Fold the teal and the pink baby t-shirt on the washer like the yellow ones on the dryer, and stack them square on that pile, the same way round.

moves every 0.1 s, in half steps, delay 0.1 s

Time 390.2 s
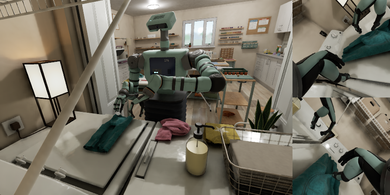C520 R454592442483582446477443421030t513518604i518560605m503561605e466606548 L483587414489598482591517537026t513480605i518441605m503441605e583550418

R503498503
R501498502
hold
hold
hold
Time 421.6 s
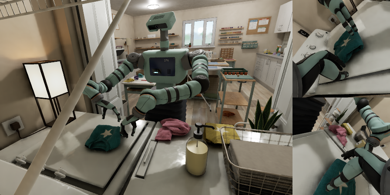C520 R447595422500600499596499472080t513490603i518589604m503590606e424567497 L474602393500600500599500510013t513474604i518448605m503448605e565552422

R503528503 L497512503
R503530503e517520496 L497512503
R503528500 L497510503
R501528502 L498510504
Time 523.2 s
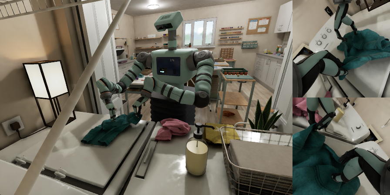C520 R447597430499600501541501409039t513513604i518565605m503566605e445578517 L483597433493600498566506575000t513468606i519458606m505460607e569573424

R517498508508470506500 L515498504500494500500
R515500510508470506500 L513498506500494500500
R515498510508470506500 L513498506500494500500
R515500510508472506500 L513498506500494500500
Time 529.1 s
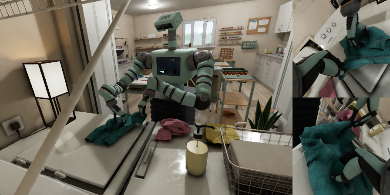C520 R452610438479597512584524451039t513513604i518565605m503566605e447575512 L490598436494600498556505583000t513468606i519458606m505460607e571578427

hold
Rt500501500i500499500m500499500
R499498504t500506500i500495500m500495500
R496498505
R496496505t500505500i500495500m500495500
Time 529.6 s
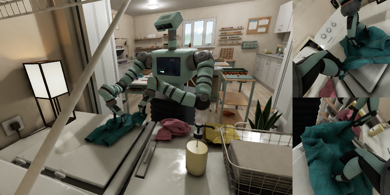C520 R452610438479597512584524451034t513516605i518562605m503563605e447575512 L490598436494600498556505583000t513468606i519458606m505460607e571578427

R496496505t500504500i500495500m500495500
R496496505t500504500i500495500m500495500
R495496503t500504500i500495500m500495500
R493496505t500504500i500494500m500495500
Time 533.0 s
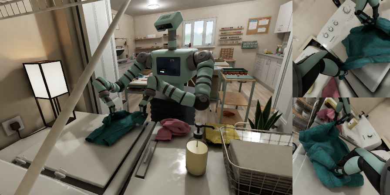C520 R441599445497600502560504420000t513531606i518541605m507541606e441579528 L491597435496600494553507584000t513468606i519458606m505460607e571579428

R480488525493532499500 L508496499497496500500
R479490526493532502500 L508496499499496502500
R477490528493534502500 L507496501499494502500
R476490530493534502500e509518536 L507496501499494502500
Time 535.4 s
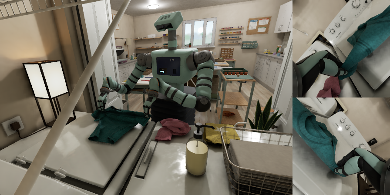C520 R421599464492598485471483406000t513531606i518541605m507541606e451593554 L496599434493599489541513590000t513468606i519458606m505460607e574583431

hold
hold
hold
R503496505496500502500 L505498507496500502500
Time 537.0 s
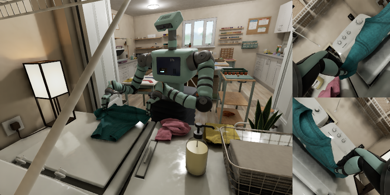C520 R424600470487589457473455415000t513531606i518541605m507541606e466599569 L498600442477589461543545578000t513467606i519458605m503460606e576583431

R505512507482500506500 L507514511484504507500
R505514507482500506500 L507514511482504506500
R506514505483500505500 L505514509482504506500
R505510504483500505500 L503510505485504506500e505504504
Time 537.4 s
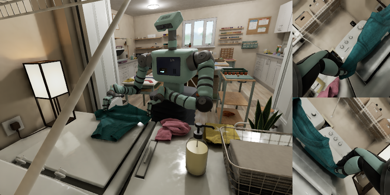C520 R424603471483582446475443422000t513531606i518541605m507541606e472601573 L499603444471582451543557570000t513467606i519458605m503460606e576583430

R503506503486500504500 L503506503489504504500e507504503
R501502498 L503504497495502503500
R499502492496500502500 L501504493497500503500
R499500486 L499502489
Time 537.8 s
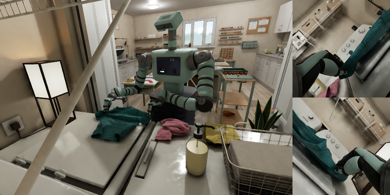C520 R424605471481576438477435427000t513531606i518541605m507541606e474601576 L499605444467576445542565563000t513467606i519458605m503460606e577584431

R498498483e498506480 L498500483499500502500
R497498482e496506479 L498498480
R496498479497500500500e494504479 L498498480497500500500
R496498479e494502479 L496498479
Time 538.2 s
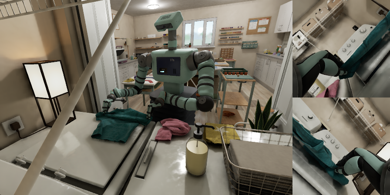C520 R423606468480576438477435428000t513531606i518541605m507541606e474601573 L498606441466575444542566563000t513467606i519458605m503460606e577582429

R495498481e494502479 L495498481
R495496481e494502479 L495498481
R497496482499500502500e494502479 L496498479499500502500
R497496482e494502482 L498496480
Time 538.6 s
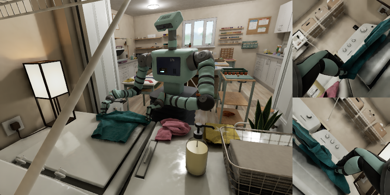C520 R422606463480575437477434429000t513531606i518541605m507541606e472602568 L496606436466575443542566562000t513467606i519458605m503460606e577579426

R499498486e494502485 L499496486
R499496492e498502490 L499496492
R501496498
hold
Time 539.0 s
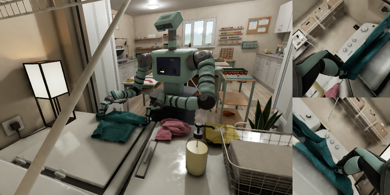C520 R421606459480574436478433429000t513531606i518541605m507541606e471602565 L495606432465574443541567562000t513467606i519458605m503460606e577577424

hold
hold
hold
R500488497 L501488498
R499478494 L499480494
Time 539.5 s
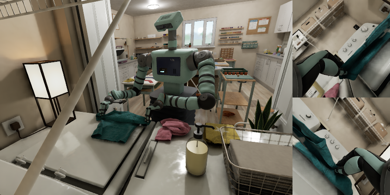C520 R421606459480574436478433429000t513531606i518541605m507541606e471602565 L495606432465574443541567562000t513467606i519458605m503460606e577577424

R499472494501500498500 L498474490501500498500
R499468492503500500500 L499470489
R498466490503500500500 L497468487503500500500
R498462490503500500500 L497466487503500500500e498476483
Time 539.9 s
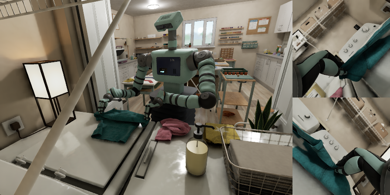C520 R420600458480575437477434428000t513531606i518541605m507541606e470602562 L495601430466575443542566563000t513467606i519458605m503460606e577575423

R497460487503500500500 L497462485501500498500
R497460485504500498500 L495458483503500497500
R497456485 L495456483504500498500
R495452483503500500500 L495456481
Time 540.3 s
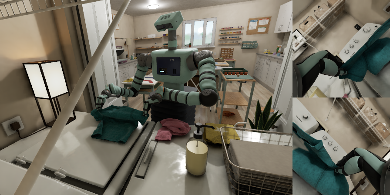C520 R419592455482577439477436426000t513531606i518541605m507541606e466601557 L493593427467577445543564564000t513467606i519458605m503460606e576570419

R494450482503500500500e475490464 L495452478503500500500e498464480
R495450481503500500500e475488461 L495450478
R495448478e472484462 L493448477501500498500
R493444477501500498500e469480459 L495444475501500498500
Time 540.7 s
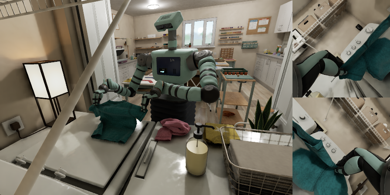C520 R417582450482579441476438425000t513531606i518541605m507541606e461599550 L491583422468578447543562565000t513467606i519458605m503460606e576563416

R495442475501500498500e467476458 L493442474
R494440472e467472455 L493440474
R493438471502500501500e467468452 L493440471503500500500
R491438470e467466452 L492440468
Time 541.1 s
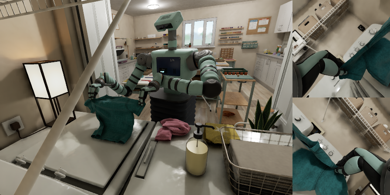C520 R415570444483579442476439424000t513531606i518541605m507541606e454594541 L489571416468579448544561566000t513467606i519458605m503460606e576555412

R491440467e468464451 L492438468
R491440467501500498500e471460450 L492438468500500500500
R491442467503500500500e473458450 L492442465501500498500
R491444464 L491444464
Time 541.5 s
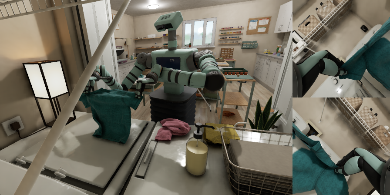C520 R413557437483580443476441423000t513531606i518541605m507541606e447586531 L487558408469580449544560567000t513467606i519458605m503460606e576545409

R490446461 L489446463
R489446460 L487446462
R489446460497500500500 L490446458497500503500
R487446459496500502500 L488446457
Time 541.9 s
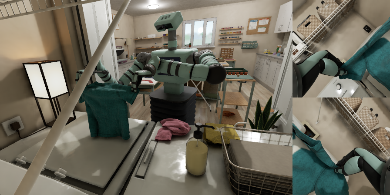C520 R410546427483581443476441423000t513531606i518541605m507541606e442576521 L484547399469581449545559567000t513467606i519458605m503460606e576537408

R488450457 L488450457e498464499
R488456457 L488456457497502500500e501466498
R487464459497502500500 L488464457496502502500e497476500
R487474459496502502500 L488474457497500503500e497486500
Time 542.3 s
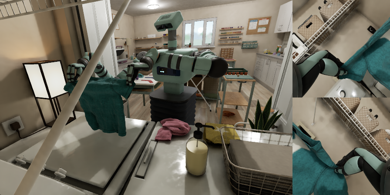C520 R407537418483580442476440424000t513531606i518541605m507541606e440566511 L481537389468579448545561566000t513467606i519458605m503460606e577529407

R489482460496500502500 L490484458497500503500
R490492461496500502500 L490492461496500502500
R491496464496500502500 L489494466496500502500
R490496468493500502500 L491496467495500503500
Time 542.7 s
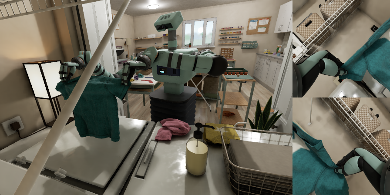C520 R404534408482578440477438425000t513531606i518541605m507541606e440559505 L478534380468578446544563565000t513467606i519458605m503460606e576527407

R491496470 L492496468495500503500
R493496471496500502500 L493498471
R493496474496500502500 L491498472497500503500
R493496477496502502500 L493496474496500505500
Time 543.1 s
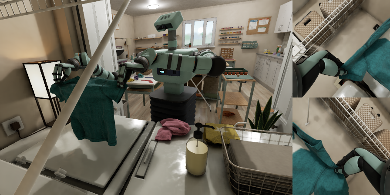C520 R401534401482576438477435428000t513531606i518541605m507541606e441555501 L475534372466576445543565563000t513467606i519458605m503460606e575528407

R495496478496502502500 L495496478496500502500
R497496482496500502500 L497498482496500502500
R498496493 L499498492
R500496500 L501496498
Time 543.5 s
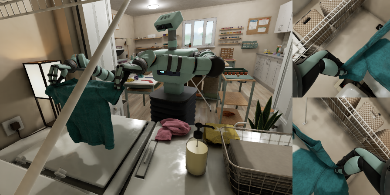C520 R400534396481574436478433429000t513531606i518541605m507541606e443551498 L474535367465574443541567561000t513467606i519458605m503460606e573528408

hold
L502496504
hold
hold
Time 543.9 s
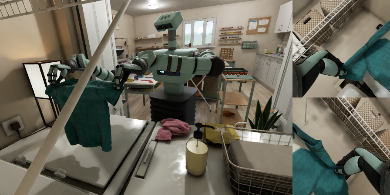C520 R399534395480574436478433429000t513531606i518541605m507541606e443550498 L473534367465574443541567561000t513467606i519458605m503460606e573528408

hold
L502498504
hold
L500496503
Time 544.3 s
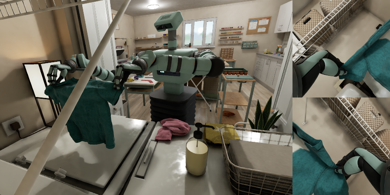C520 R399534395480574436478433429000t513531606i518541605m507541606e443550498 L473535367465574443541567561000t513467606i519458605m503460606e573528408

hold
hold
L503496503
hold
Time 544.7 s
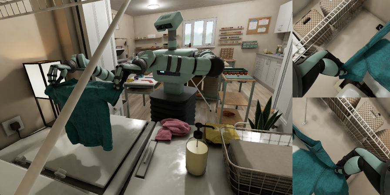C520 R399534395480574436478433429000t513531606i518541605m507541606e443550498 L473534367465574443541567561000t513467606i519458605m503460606e573528408

hold
hold
hold
hold
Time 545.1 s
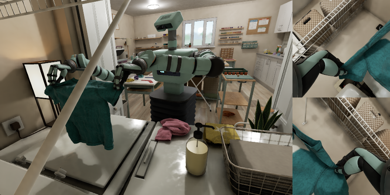C520 R399534395480574436478433429000t513531606i518541605m507541606e443550498 L473534367465574443541567561000t513467606i519458605m503460606e573528408

hold
hold
hold
hold
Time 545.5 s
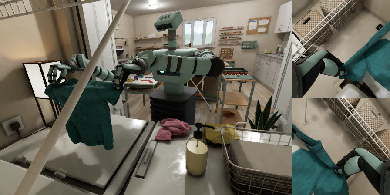C520 R399534395480574436478433429000t513531606i518541605m507541606e443550498 L473534367465574443541567561000t513467606i519458605m503460606e573528408

hold
hold
hold
R503506503 L503506503e500498500
R503514503 L503514503
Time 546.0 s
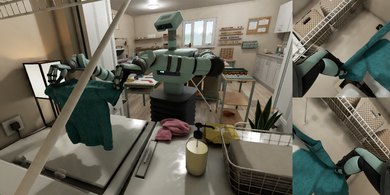C520 R399534395480574436478433429000t513531606i518541605m507541606e443550498 L473534367465574443541567561000t513467606i519458605m503460606e573528408

R503520503 L503518503
R502522504 L502522504
R503522505 L502524504501500498500
R503524505 L503524503
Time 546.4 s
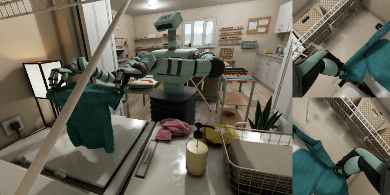C520 R399539396480574436478433429000t513531606i518541605m507541606e443553499 L473539367465574443541567561000t513467606i519458605m503460606e574530408

R503528505 L503526503
R505526504 L503528503
R505528507501500498500 L505528507
R506528512 L505528509
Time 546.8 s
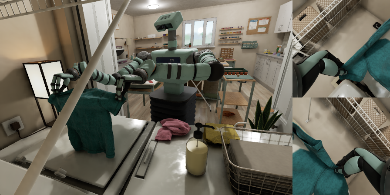C520 R400545396480574436478433429000t513531606i518541605m507541606e444557500 L473546367465574443542567562000t513467606i519458605m503460606e574534408

R508528519 L507530516e504514501
R510530523 L510530523
R510532526 L511530527
R510532529 L512530530
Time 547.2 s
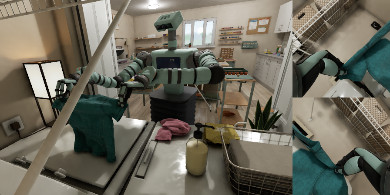C520 R401552399481575436477433429000t513531606i518541605m507541606e444564504 L475553370465574443542567562000t513467606i519458605m503460606e575537408

R512532530 L512530530
R510532532 L512532530
R510532532 L510532532
R512530533e513536526 L511532534
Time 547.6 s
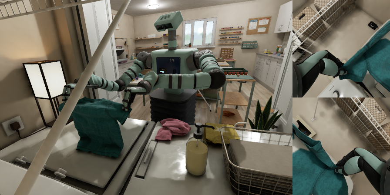C520 R403560405481574436477433429000t513531606i518541605m507541606e446572510 L477560377465574443542567562000t513467606i519458605m503460606e577543409

R514532537e514536527 L512532536
R514532537 L515532535
R514530537 L514530537e506522505
R514532537 L513532538e506522505
